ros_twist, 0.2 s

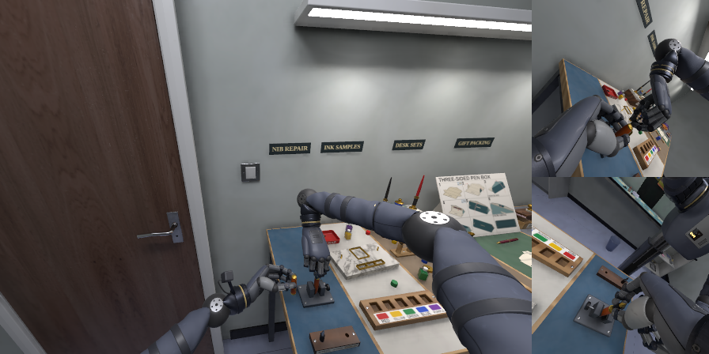R 533 -253 112, 0 -1 -100, -100 10 0, 3, tips 15 37 124, 24 55 126, 6 55 125, -10 40 64, -21 39 58. L 520 -162 105, -29 -96 -5, -96 29 0, 12, tips 15 -32 124, 21 -58 125, 4 -59 125, -12 -56 121, -27 -55 109. Base. Camera 143 -16 592, 92 -17 -36, -18 -98 0

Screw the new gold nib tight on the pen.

right_twist: {linear: {x: -0.001, y: 0.001, z: -0.002}, angular: {x: -0.01, y: 0.00, z: -1.79}}
right_gripper: {position: 0.000}
right_thumb: {thumb_x: -0.005, thumb_y: 0.000, thumb_z: 0.000}
right_index: {index_x: -0.001, index_y: -0.006, index_z: -0.003}
right_middle: {middle_x: 0.002, middle_y: -0.006, middle_z: -0.003}
right_ring: {ring_x: 0.000, ring_y: 0.000, ring_z: -0.013}
right_little: {little_x: 0.002, little_y: 0.000, little_z: -0.010}
left_twist: {linear: {x: 0.000, y: 0.000, z: 0.000}, angular: {x: 0.00, y: 0.00, z: 0.00}}
left_gripper: {position: 0.000}
left_thumb: {thumb_x: 0.000, thumb_y: 0.000, thumb_z: 0.000}
left_index: {index_x: 0.000, index_y: 0.000, index_z: 0.000}
left_middle: {middle_x: 0.000, middle_y: 0.000, middle_z: 0.000}
left_ring: {ring_x: 0.000, ring_y: 0.000, ring_z: 0.000}
left_little: {little_x: 0.000, little_y: 0.000, little_z: 0.000}
cmd_vel: {linear: {x: 0.000, y: 0.000}, angular: {z: 0.00}}
